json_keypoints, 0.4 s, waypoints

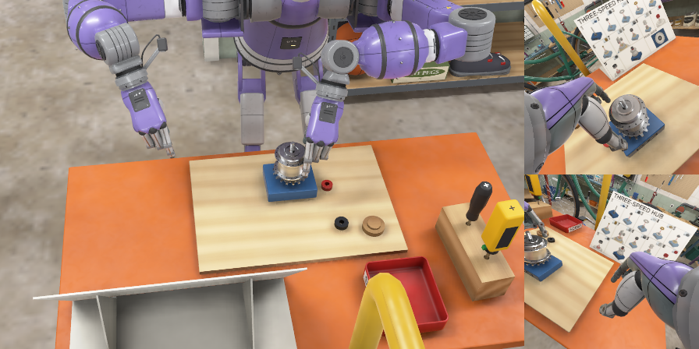R 474 -322 157, -4 26 -97, 99 17 0, 34, tips 15 13 125, 15 81 126, 6 44 74, -10 40 66. L 498 -29 115, -2 -19 -98, -99 17 -1, 57, tips 15 3 124, 15 -96 125, 6 -43 74, -10 -40 66. Camera 1424 -242 1119, -66 8 -75, 10 99 2
{"right": {"points": [479.6, -352.4, 273.2, 447.8, -326.3, 157.4, 500.8, -317.1, 157.4], "thumb": [14.8, 13.4, 124.6], "index": [14.9, 80.5, 125.8], "middle": [6.0, 43.7, 74.4], "ring": [-9.8, 40.5, 65.8]}, "left": {"points": [501.2, -7.2, 233.1, 460.4, -22.9, 114.8, 536.4, -36.0, 115.5], "thumb": [15.2, 2.5, 124.2], "index": [15.0, -96.0, 125.3], "middle": [6.3, -43.3, 73.7], "ring": [-10.1, -40.2, 65.6]}}

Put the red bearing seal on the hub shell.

{"right": {"points": [479.7, -352.3, 273.1, 447.6, -326.2, 157.2, 501.1, -317.0, 157.2], "thumb": [14.9, 13.6, 124.6], "index": [14.9, 80.7, 125.8], "middle": [6.0, 43.7, 74.5], "ring": [-9.8, 40.3, 65.7]}, "left": {"points": [506.4, 35.4, 195.2, 476.5, 36.7, 75.2, 535.3, 26.5, 75.3], "thumb": [15.2, -11.4, 124.3], "index": [15.0, -83.2, 125.3], "middle": [6.3, -43.1, 73.7], "ring": [-10.1, -40.2, 65.8]}}
